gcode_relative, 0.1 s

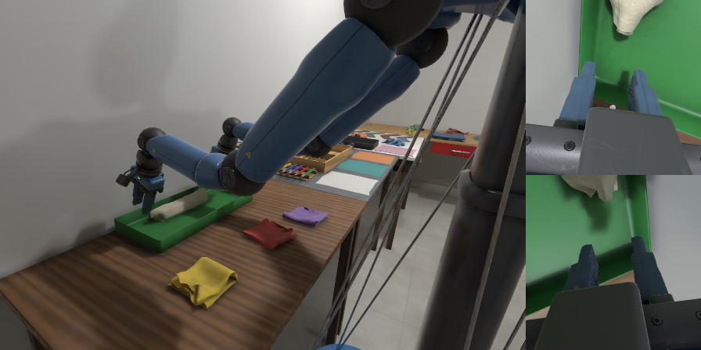R 713 -162 87, 37 1 -93, 93 0 37, 36. L 710 174 86, 36 0 -93, -93 0 -36, 36. Base. Camera -2 626 456, 50 -80 -32, -84 -54 4

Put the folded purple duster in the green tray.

T1 G91 G1 X-0.9 Y-0.2 Z2.6
T2 G91 G1 X-0.6 Y-0.1 Z2.4
